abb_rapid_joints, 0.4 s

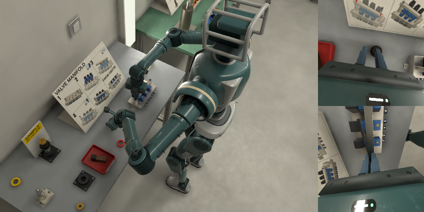R joints 70 -5 -92 76 -109 85 -18, 397 114 98, 0 0 -100, -98 -18 0, 5. L joints 41 76 -75 120 -151 47 63, 433 321 84, 58 -4 -82, -7 -100 -1, 24. Torso joints 484. Base. Camera -90 896 1419, 22 -50 -84, -87 -49 7
T_ROB_R: MoveAbsJ [70.5,-5.4,-91.8,76.1,-109.2,85.5,-17.9], vmax, fine, tool0;
T_ROB_R: g_MoveTo 4.5;
T_ROB_L: MoveAbsJ [41.1,75.6,-74.7,120.4,-151.1,47.2,62.6], vmax, fine, tool0;
T_ROB_L: g_MoveTo 23.9;
Set_torso [484.4];
Set_base [0.0,0.0,0.0];

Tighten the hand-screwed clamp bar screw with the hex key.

T_ROB_R: MoveAbsJ [69.2,-5.5,-90.3,76.2,-110.6,86.9,1.9], vmax, fine, tool0;
T_ROB_R: g_MoveTo 0.0;
